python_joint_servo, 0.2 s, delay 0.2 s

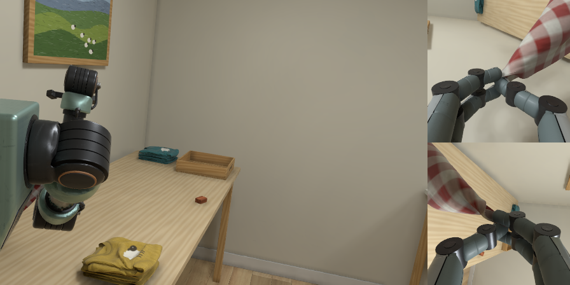R joints 45 -12 125 -6 -107 -7, 610 -181 451, 88 9 -47, 47 2 88, 0, tips 0 2 140, 12 1 145, -12 2 144. L joints 45 -10 123 7 -107 -7, 610 141 451, 84 -28 -46, -45 10 -89, 0, tips 0 4 142, 12 -5 144, -12 -4 145. Torso joints 711. Base. Camera -644 -293 646, 95 -24 -19, -22 -97 12
right.servo_j([0.782, -0.213, 2.178, -0.113, -1.874, -0.121])
right.gripper.move(0.000)
right.move_thumb(0.000, 0.002, 0.140)
right.move_index(0.012, 0.001, 0.145)
right.move_middle(-0.012, 0.002, 0.144)
left.servo_j([0.785, -0.178, 2.152, 0.122, -1.871, -0.124])
left.gripper.move(0.000)
left.move_thumb(0.000, 0.004, 0.142)
left.move_index(0.012, -0.005, 0.144)
left.move_middle(-0.012, -0.004, 0.145)
torso.move(0.711)
base.move(0.000, 0.000, 0.000)

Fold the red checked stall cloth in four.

right.servo_j([0.795, -0.067, 2.183, 0.057, -1.903, -0.030])
right.move_thumb(0.000, 0.016, 0.132)
right.move_index(0.012, -0.012, 0.136)
right.move_middle(-0.012, -0.012, 0.136)
left.servo_j([0.790, -0.180, 2.152, 0.119, -1.875, -0.124])
left.move_thumb(0.000, -0.014, 0.132)
left.move_index(0.012, 0.009, 0.138)
left.move_middle(-0.012, 0.012, 0.137)
